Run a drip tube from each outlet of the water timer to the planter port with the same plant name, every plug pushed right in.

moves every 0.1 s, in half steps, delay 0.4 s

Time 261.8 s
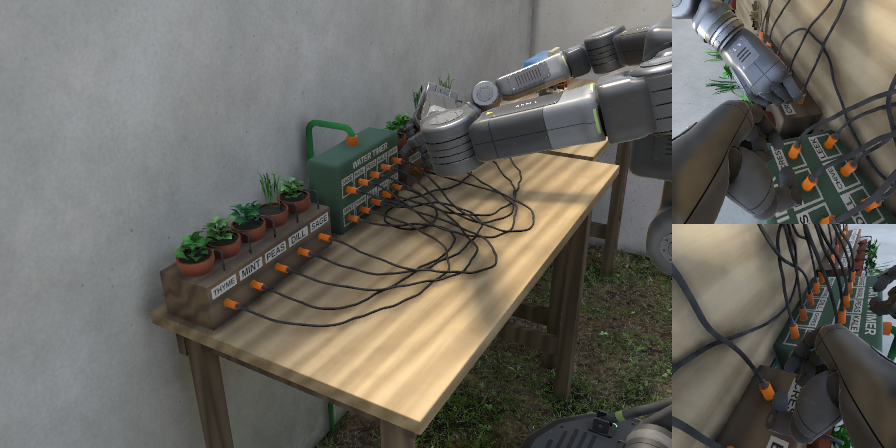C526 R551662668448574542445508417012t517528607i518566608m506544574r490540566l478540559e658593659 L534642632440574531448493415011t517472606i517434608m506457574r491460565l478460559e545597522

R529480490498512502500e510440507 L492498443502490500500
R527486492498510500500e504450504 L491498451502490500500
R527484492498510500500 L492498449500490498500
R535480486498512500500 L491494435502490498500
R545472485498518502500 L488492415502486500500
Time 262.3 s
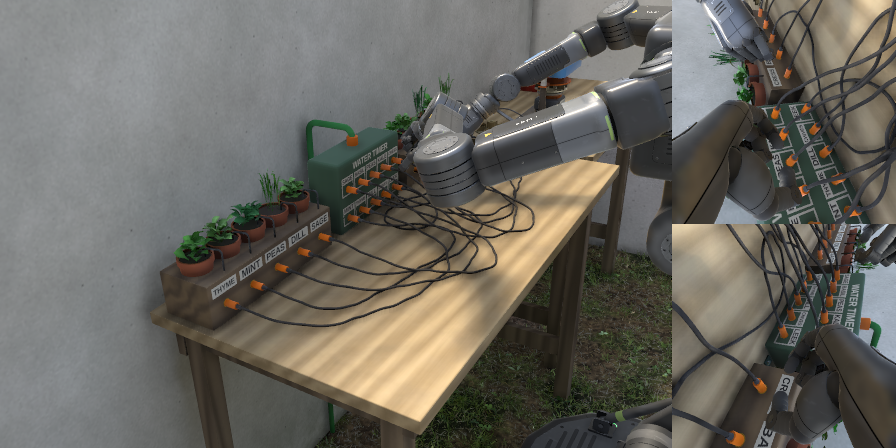C526 R560654665451574547436506423012t517528607i518566608m506544574r490540566l478540559e665579663 L531641608437574524460495409011t517472606i517434608m506457574r491460565l478460559e540600499

R555470488498522504500 L485494399502482500500e504492410
R555466488498522504500 L483494395502482498500
R555468488498522504500 L480496392502482498500
R555470488498520502500 L479498394502484498500
R555472488498518502500 L481498398502486500500
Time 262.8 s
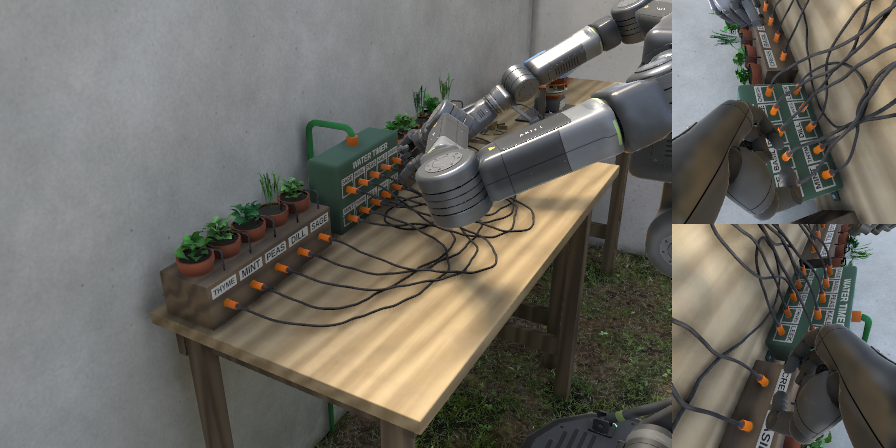C526 R569650663456574550428505431012t517528607i518566608m506544574r490540566l478540559e674577664 L528640592435574519469497405011t517471606i517434608m506457574r491460565l478460559e540601485

R553474488500516502500 L485496401502488500500
R553480488500514502500 L487496407502492500500
R553482488498512502500 L484496409500494500500
R551486488498508502500 L484498413
R549492489500506500500 L486498417500498500500
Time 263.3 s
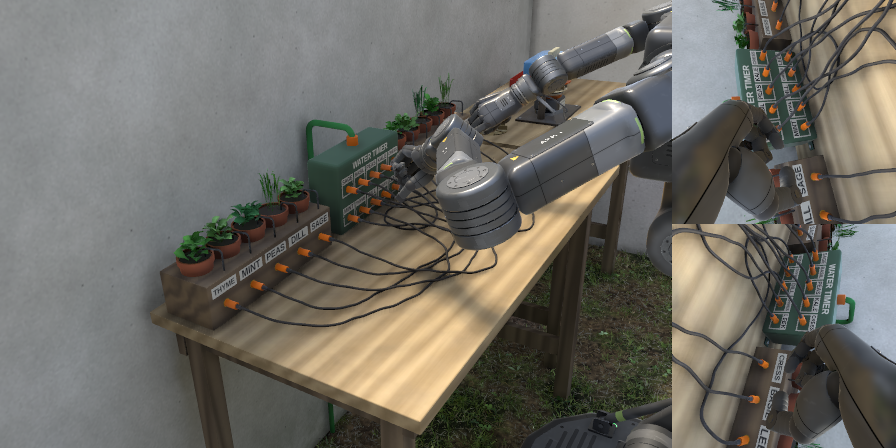C526 R585642661464574556416501445012t517528607i518566608m506544574r490540566l478540559e694581663 L523639563434574511484500401011t517471606i517434608m506457574r491460565l478460559e545596457

R543496491 L485500423
R535498492 L489500435
R522500496 L491498455
R510500499 L496498478
L498500496
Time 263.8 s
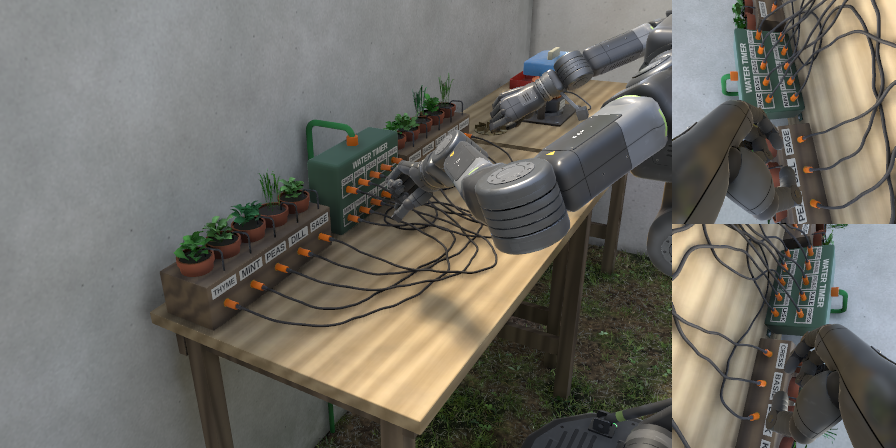C526 R596639658467574558413500451012t517528607i518566608m506544574r490540566l478540559e704580660 L519639543433574509487500401011t517471606i517434608m506457574r491460565l478460559e553589441

hold
hold
hold
hold
R500500502 L500500502
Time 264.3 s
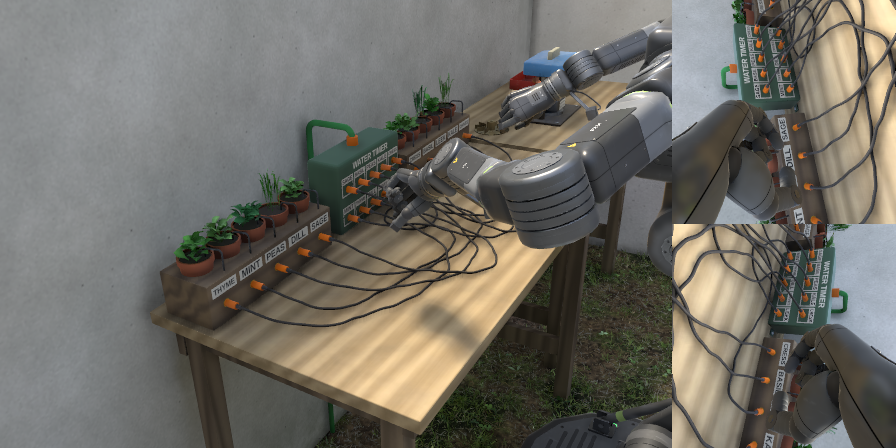C526 R600639657467574559413500451012t517528607i518566608m506544574r490540566l478540559e708579659 L518639536433574509486500401011t517471606i517434608m506457574r491460565l478460559e558583433

hold
R498502502 L498502502
hold
hold
hold
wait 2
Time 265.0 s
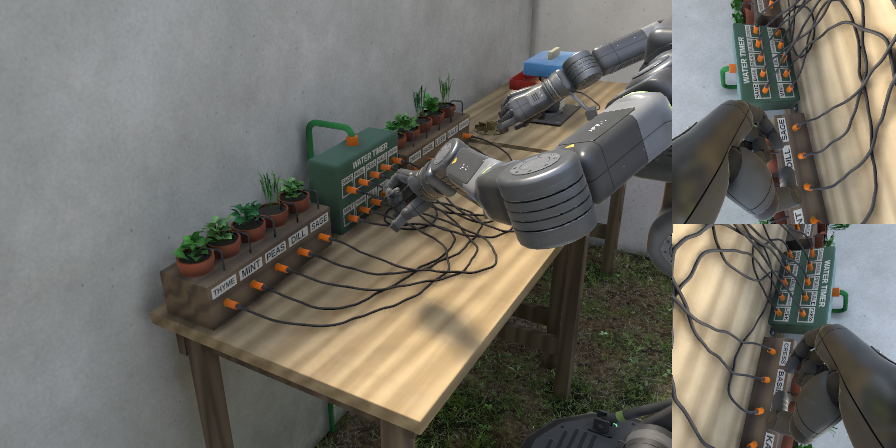C526 R600640658467574559413500451012t517528607i518566608m506544574r490540566l478540559e708579659 L518639536433574509487500401011t517471606i517434608m506457574r491460565l478460559e558583434

hold
R500498500
L500498500
hold
hold
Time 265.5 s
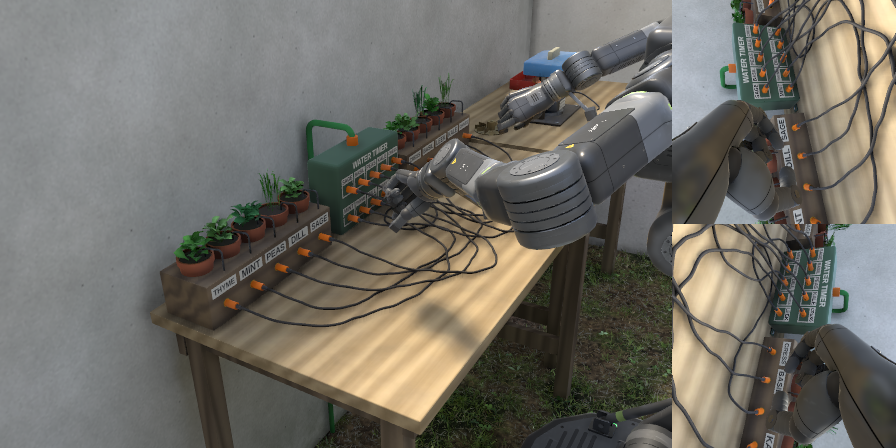C526 R600640658467574559413500451012t517528607i518566608m506544574r490540566l478540559e708579659 L518640536433574509487500401011t517471606i517434608m506457574r491460565l478460559e558583434

hold
hold
hold
hold
hold
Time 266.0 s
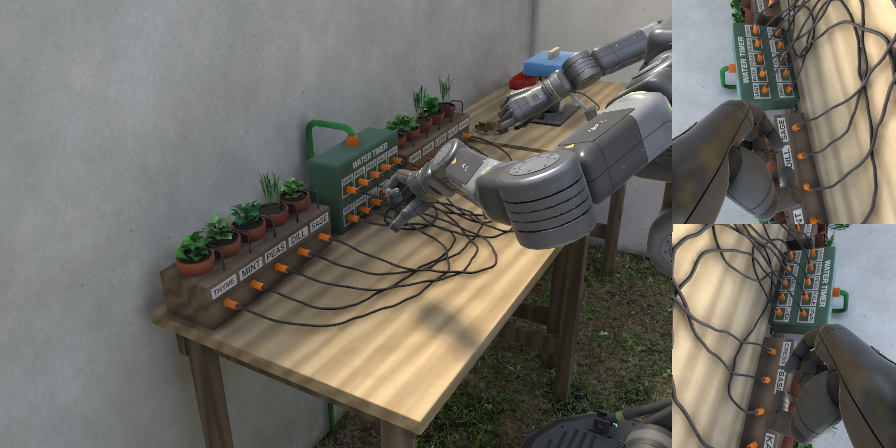C526 R600640658467574559413500451012t517528607i518566608m506544574r490540566l478540559e708579659 L518640536433574509487500401011t517471606i517434608m506457574r491460565l478460559e558583434

done
